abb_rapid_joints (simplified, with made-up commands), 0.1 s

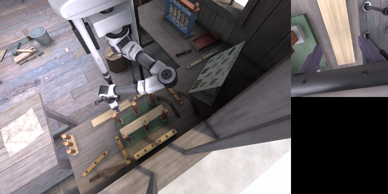R joints -20 93 109 143 103 76 -34, 422 -214 77, 0 0 -100, -100 0 0, 74. Torso joints 666. Base. Camera 867 -170 956, -40 18 -90, 52 85 -6
MoveAbsJ [-19.9,93.4,109.3,143.0,103.2,75.8,-34.4], v10, fine, tool0;
g_MoveTo 74.0;
Set_torso [666.3];
Set_base [0.0,0.0,0.0];

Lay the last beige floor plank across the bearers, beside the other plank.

MoveAbsJ [-18.9,91.0,114.2,141.3,108.4,74.3,-34.9], v200, fine, tool0;
